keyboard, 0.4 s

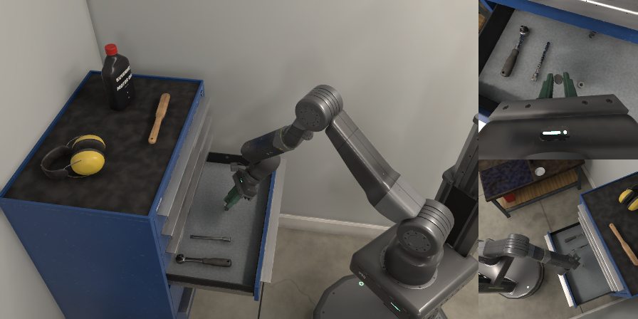R -50 1244 1071, -61 77 -17, -27 0 96, 19. Camera 1362, -1 69 72, 100 1 0

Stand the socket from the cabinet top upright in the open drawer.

> f16 x19
